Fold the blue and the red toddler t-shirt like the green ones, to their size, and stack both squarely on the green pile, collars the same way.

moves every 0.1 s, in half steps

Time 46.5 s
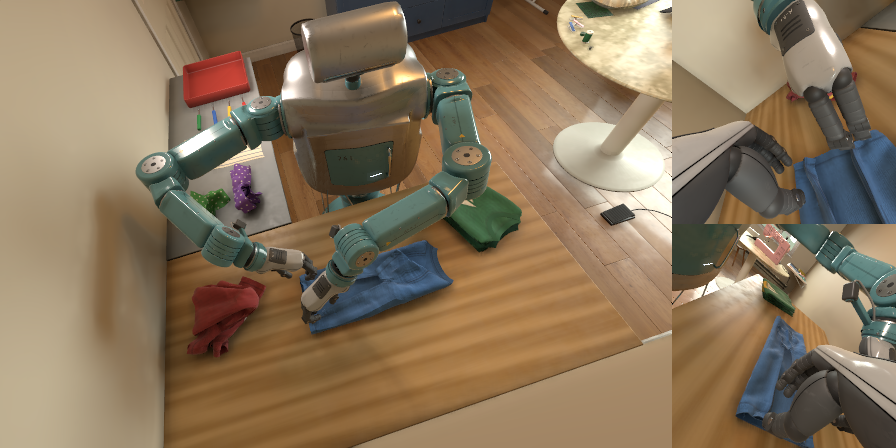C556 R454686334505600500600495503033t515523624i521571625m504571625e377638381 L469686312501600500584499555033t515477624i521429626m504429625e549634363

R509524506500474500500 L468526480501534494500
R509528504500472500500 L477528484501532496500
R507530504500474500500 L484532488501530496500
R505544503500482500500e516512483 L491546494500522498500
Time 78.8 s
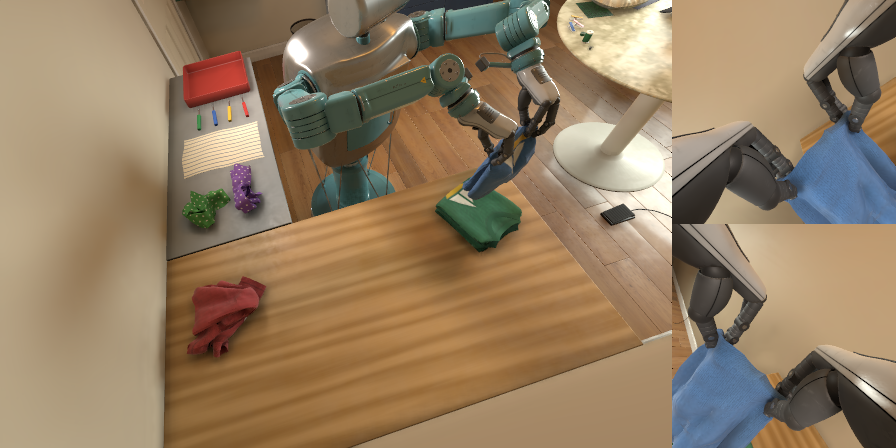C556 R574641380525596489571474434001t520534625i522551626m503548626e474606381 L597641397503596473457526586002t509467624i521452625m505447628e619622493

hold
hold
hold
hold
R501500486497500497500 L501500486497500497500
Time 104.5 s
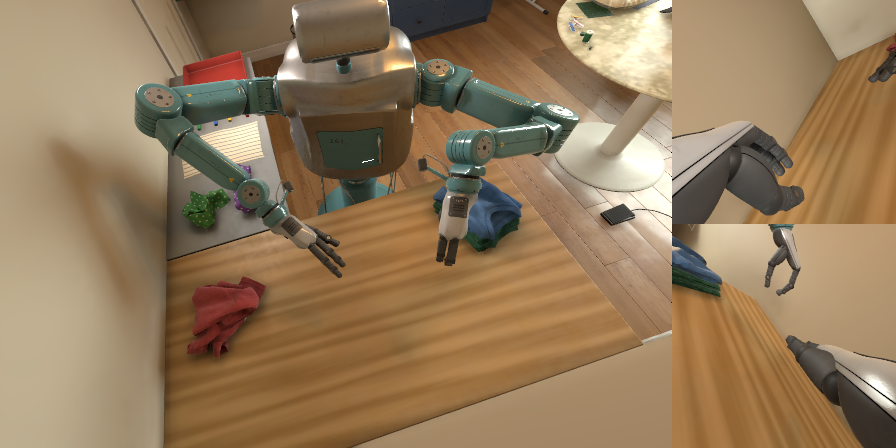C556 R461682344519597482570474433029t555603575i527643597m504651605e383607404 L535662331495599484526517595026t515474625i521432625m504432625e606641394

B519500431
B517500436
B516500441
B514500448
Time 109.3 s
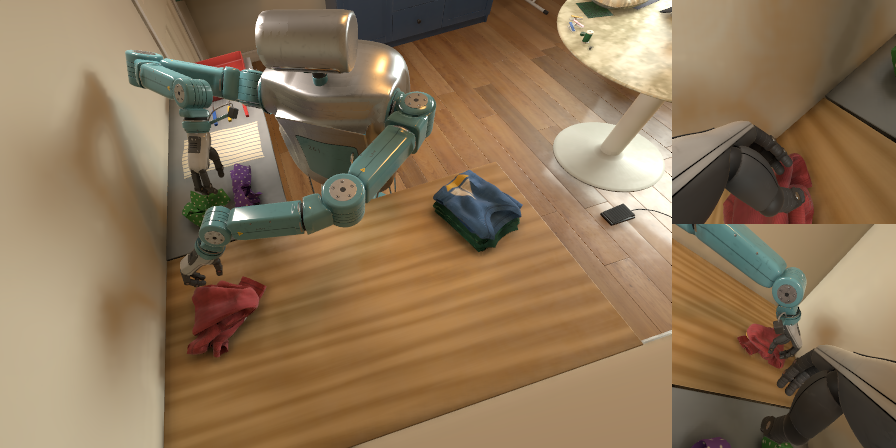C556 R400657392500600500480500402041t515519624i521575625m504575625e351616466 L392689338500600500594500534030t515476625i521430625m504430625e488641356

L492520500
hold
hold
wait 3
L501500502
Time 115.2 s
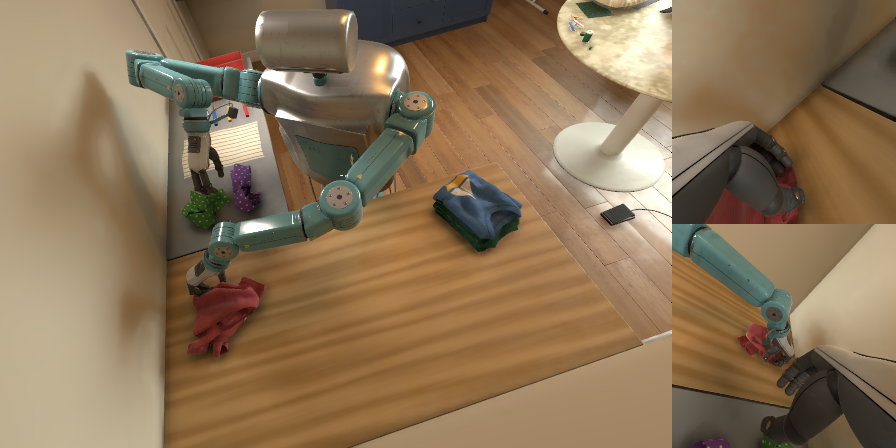C556 R400657392500600500480500402041t515519624i521575625m504575625e351616466 L390701336497600499594503535030t515476625i521431625m504431625e486649358

L500494492
L500502492
L499510494
L500510498
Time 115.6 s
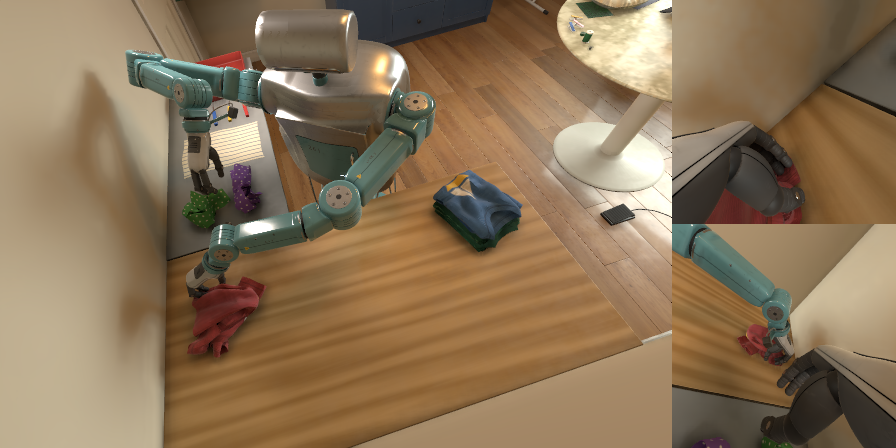C556 R400656392500600500480500402041t515519624i521575625m504575625e351616466 L390702335497600499594504534030t515476625i521431625m504431625e485649359

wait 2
Lt500499500m500501500
L498504500t500495500i500505500m500505500
L496504499
L497504497t500494500i500505500m500505500
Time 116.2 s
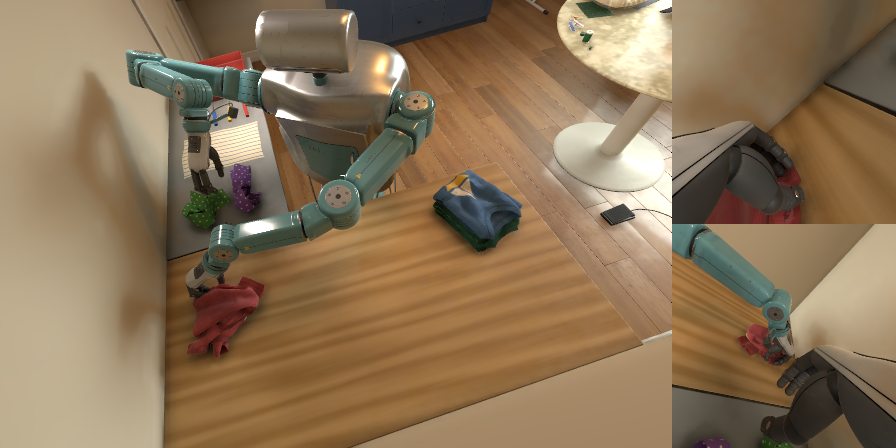C556 R400656392500600500480500402041t515519624i521575625m504575625e351616466 L390702335497600499594504534023t515473625i521434625m504434625e484650359

L497504497t500495500i500505500m500505500
L497504497t500495500i500505500m500505500
L496504499t500494500i500505500m500505500
L496504499t500494500i500505500m500505500
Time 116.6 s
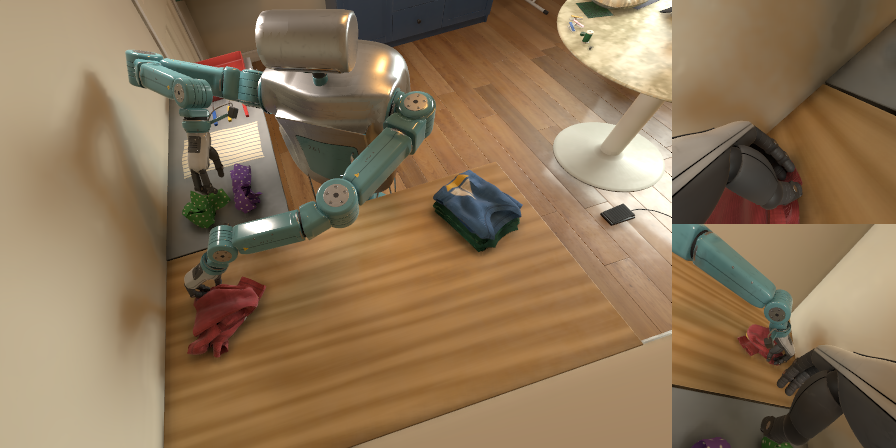C556 R400656392500600500480500402041t515519624i521575625m504575625e351616466 L389701334497600499594504534013t515468625i521440626m504440625e483649360

L494504499t500494500i500506500m500505500
R500500500 Lt500494500i500506500m500505500
L496504499t500493500i500506500m500506500
L496504499t500493500i500506500m500506500
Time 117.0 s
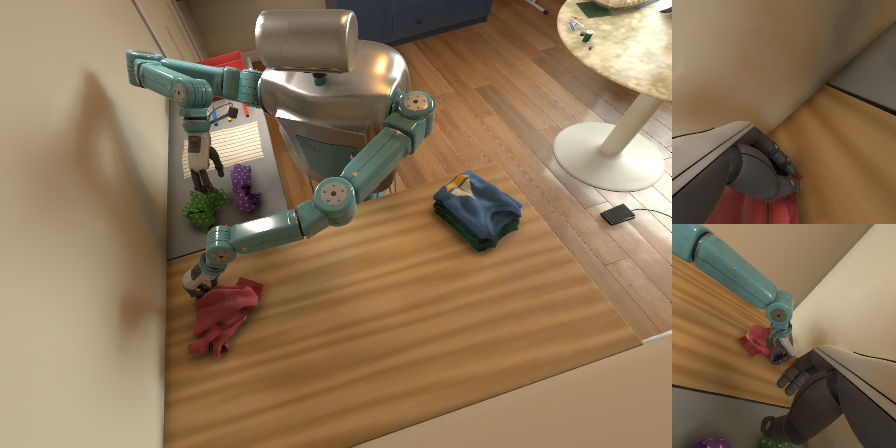C556 R400656392500600500480500402041t515519624i521575625m504575625e351616466 L388701334496600499594504534000t515461625i521446626m504446626e482649362

L496504499t500492499i500507498m500506499
Lt500494498i500504498m500502499
Lt502479493i499513495m501506497
Lt504465484i498521490m501510494
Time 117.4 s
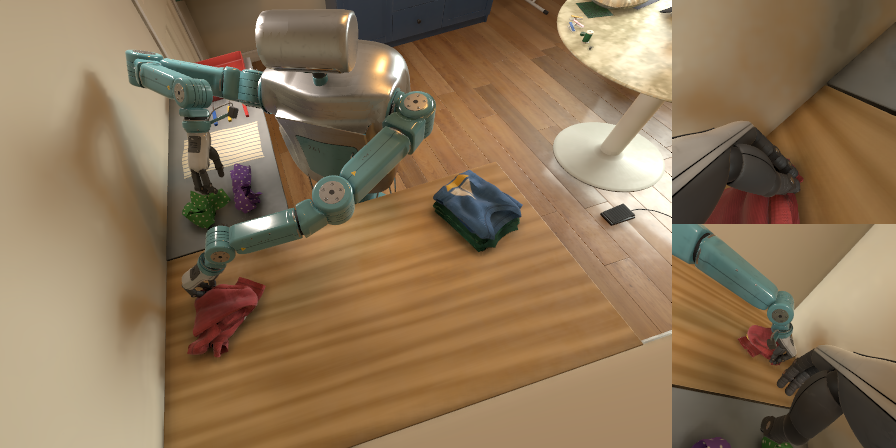C556 R400656392500600500480500402041t515519624i521575625m504575625e351616466 L387701334497600499594504535000t515462626i521449626m504450625e481649362

Lt506455475i497528485m501514492
hold
Lm501511494
hold
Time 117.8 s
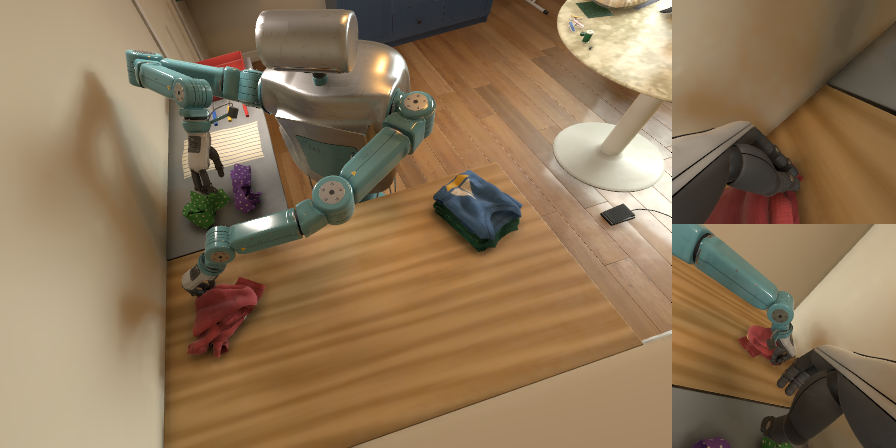C556 R400656392500600500480500402041t515519624i521575625m504575625e351616466 L387701334497600499594504535000t516461626i521449626m506452624e481649362

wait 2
L499498506
L497490512
L494480515
L495472519
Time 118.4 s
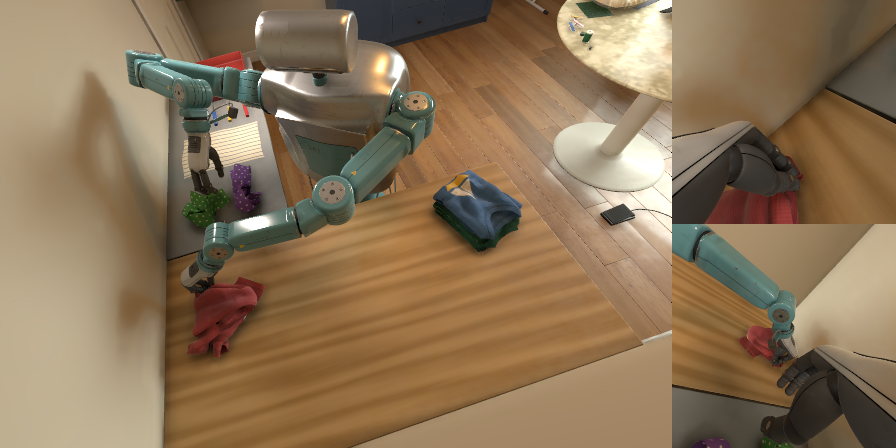C556 R400656392500600500480500402041t515519624i521575625m504575625e351616466 L387699336497600499594503534000t516460626i521448626m506452624e481648362

L495468519500498500500
L498466518500496498500e501474496
L498468518500496498500e499472498
L498466518500494498500
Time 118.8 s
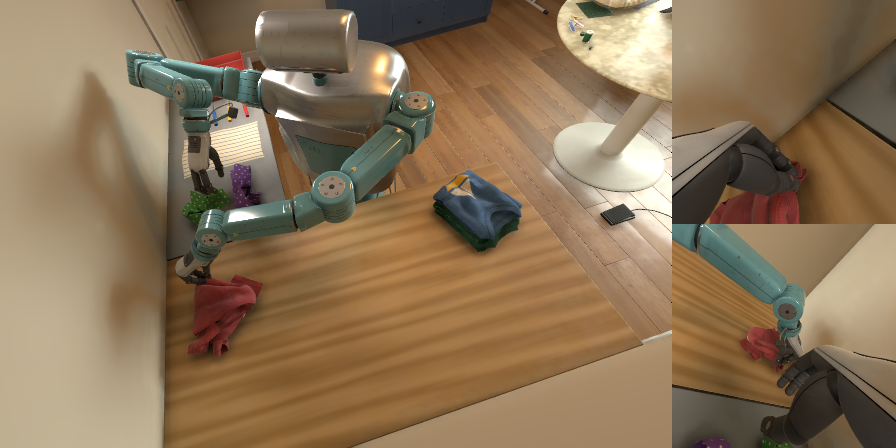C556 R400656392500600500480500402041t515519624i521575625m504575625e351616466 L386693340498600499593503536000t516460626i521448626m506452624e482643361

L500466516503494497500
L500466516503494497500
L501472513
L502482507500496498500
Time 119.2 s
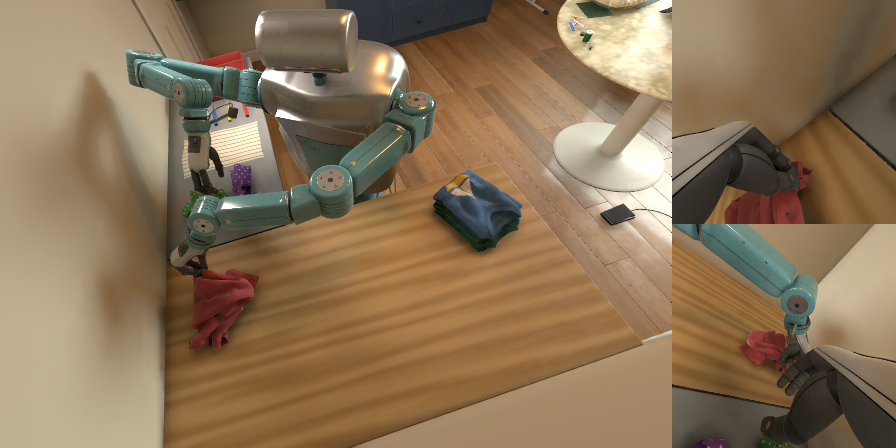C556 R400656392500600500480500402041t515519624i521575625m504575625e351616466 L386686343500600500592500540000t516460626i521448626m506452624e481639361

L501492502
L500496502
hold
hold
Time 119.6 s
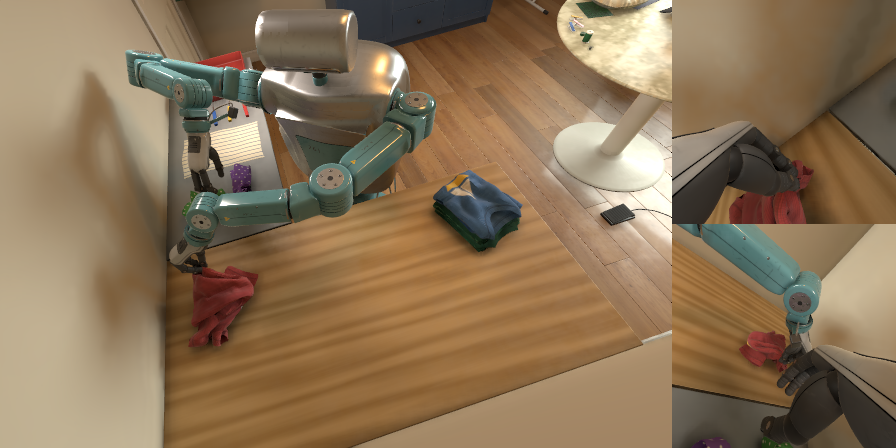C556 R400656392500600500480500402041t515519624i521575625m504575625e351616466 L387684344500600500591500541000t516460626i521448626m506452624e481638361

hold
hold
L505482495500498500500
L511460488500496500500
L518438484500494500500
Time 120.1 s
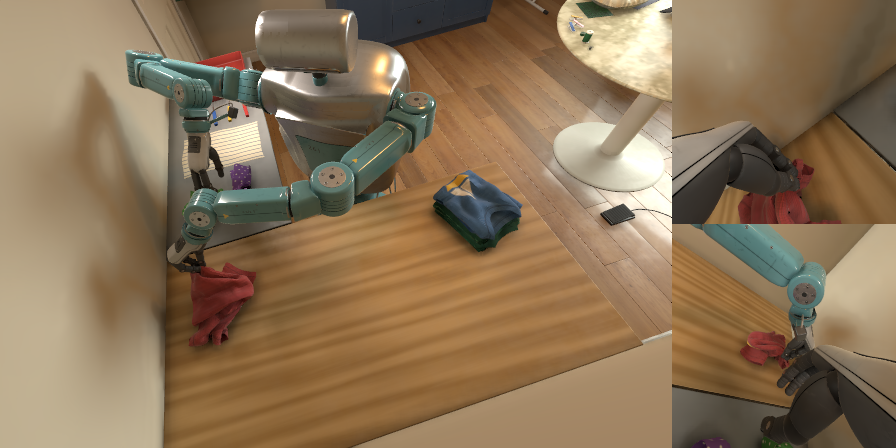C556 R400656392500600500480500402041t515519624i521575625m504575625e351616466 L388679342500600500590500543000t516460626i521448626m506452624e482636360

L527426482500492500500
L534424480500492500500
L536428480500492500500e529448484
L538436480500490500500e534444486
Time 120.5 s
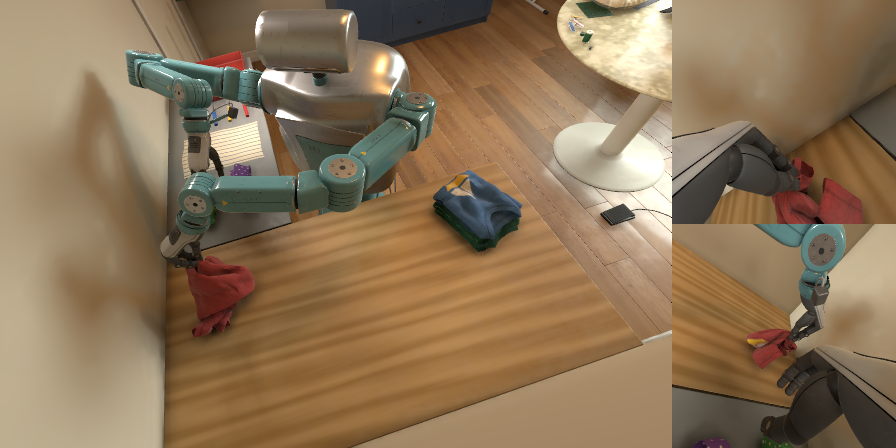C556 R400657392500600500480500402041t515519624i521575625m504575625e351616466 L395663338500600500587500548000t516460626i521448626m506452624e487628357

L544442480500488502500e540454481
L550448479500486502500e545470478
L557448479497486503500e549478475
L563450480497486503500e560478476
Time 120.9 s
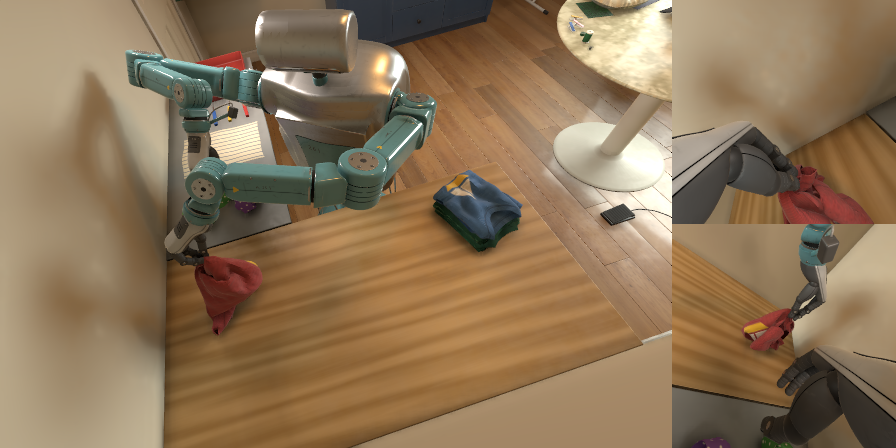C556 R400656392500600500480500402041t515519624i521575625m504575625e351616466 L406652333498600498582503557000t516460626i521448626m506452624e497620352

L569452480497484503500e567476477
L575456479497484503500e569474480
L577462482498484501500
L580466485498484501500
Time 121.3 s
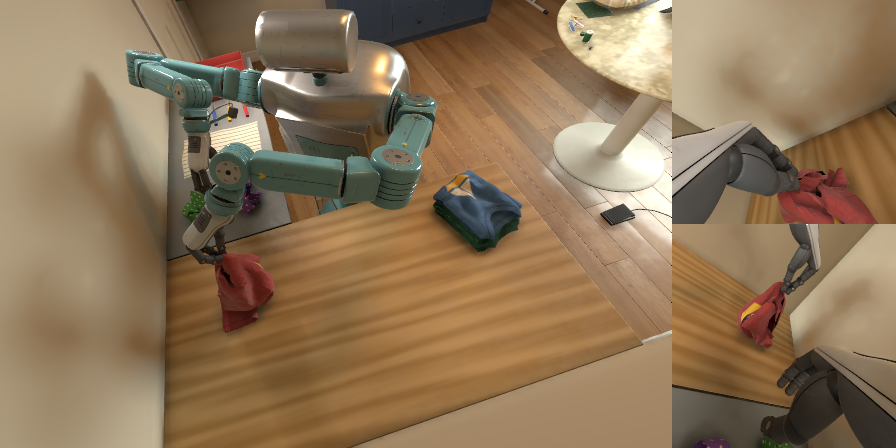C556 R400656392500600500480500402041t515519624i521575625m504575625e351616466 L422643329495600496575506566000t516460626i521448626m506452624e512615347

L580472485497484503500
L580480487497486503500
L577486488498486501500
L577490490498486501500e568492498
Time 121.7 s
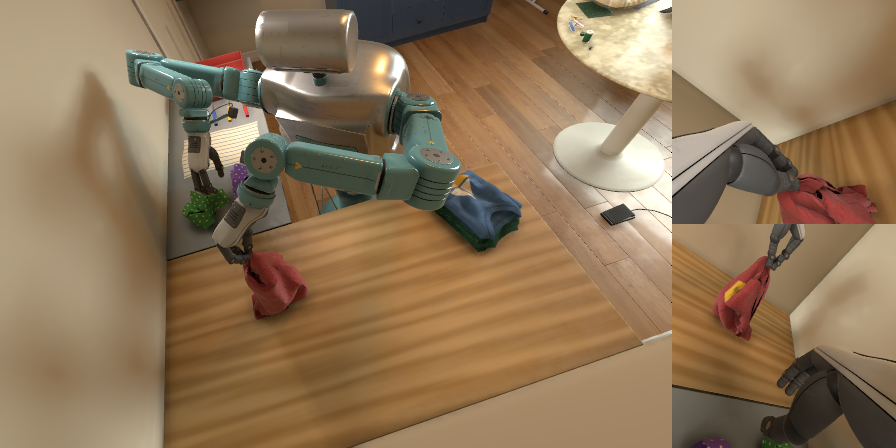C556 R400657392500600500480500402041t515519624i521575625m504575625e351616466 L438639326493600493567510574000t516460626i521448626m506452624e527614345

L579492491498484501500
L580492493497484503500
L580494495495486503500
L581494495496486501500
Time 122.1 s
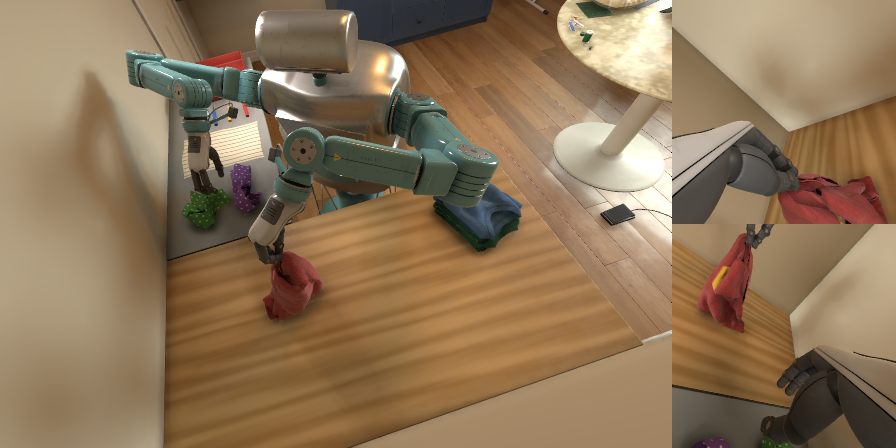C556 R400656392500600500480500402041t515519624i521575625m504575625e351616466 L453638324492599489559514579000t516460626i521448626m506452624e543614345

L583496496498486501500
L585496498498486501500e572506518
L582498500498486501500e573504522
L565498502498488501500
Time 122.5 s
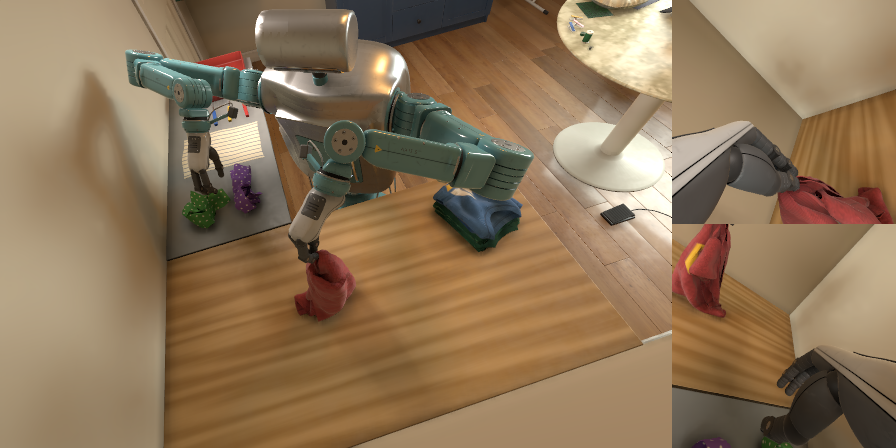C556 R400656392500600500480500402041t515519624i521575625m504575625e351616466 L471637323491599486551517585000t516460626i521448626m506452624e558615348

L545500501498492500500
L523500499500496500500
L508500500
hold
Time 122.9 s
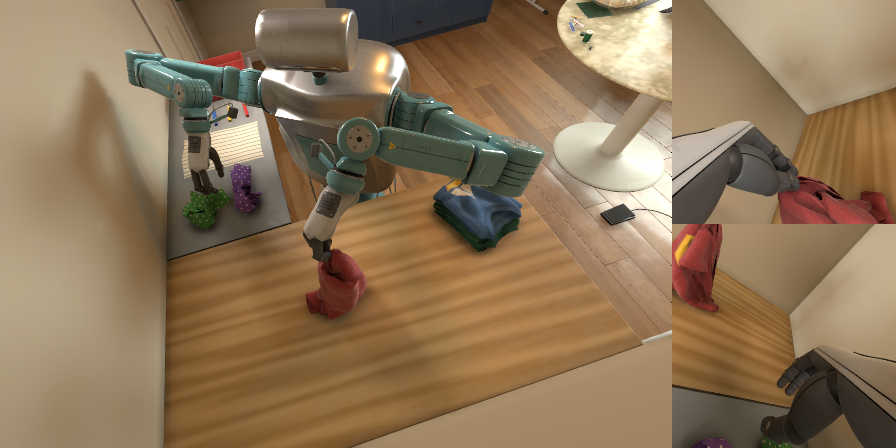C556 R400657392500600500480500402041t515519624i521575625m504575625e351615466 L477637323491598485547518586000t516460626i521448626m506452624e564617350

hold
hold
hold
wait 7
R503502488498494500500 L502490500498500500500
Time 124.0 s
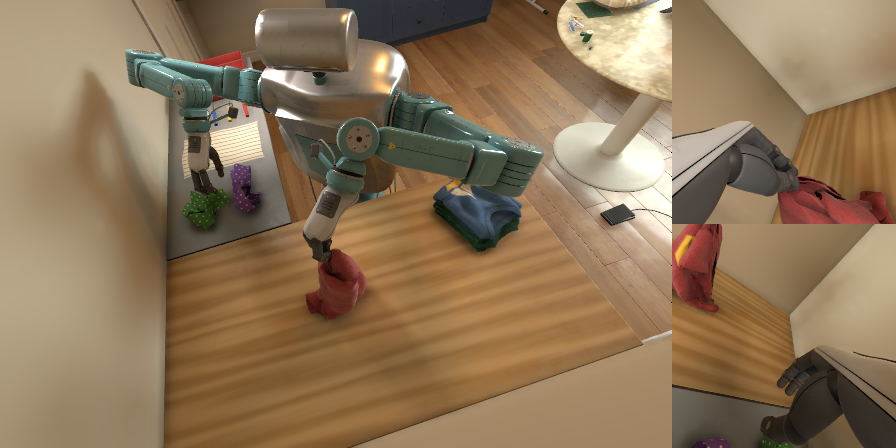C556 R400656392500600500480500402041t515519624i521575625m504575625e351615466 L477637323491598485547517586000t515460626i521448626m506452624e563616350

R506502475494486501500 L504480501
R512504462490476500500 L506470501498500501500
R513504454486472499500 L506466501495500503500
R514504450484470498500 L507464504495500503500
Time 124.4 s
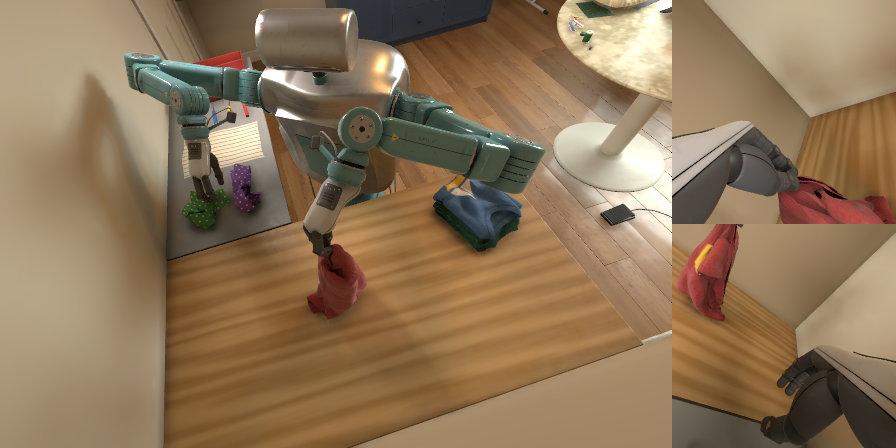C556 R402657385501600495492495400041t515519624i521575625m504575625e350617463 L478633323491598483547519586000t515460626i521448626m506452624e564615351

R515506448484468498500 L507464504495500503500
R515508446484468498500 L508466502
R515508446486468499500 L508468502496500501500
R515506446486468499500 L507470504495500503500
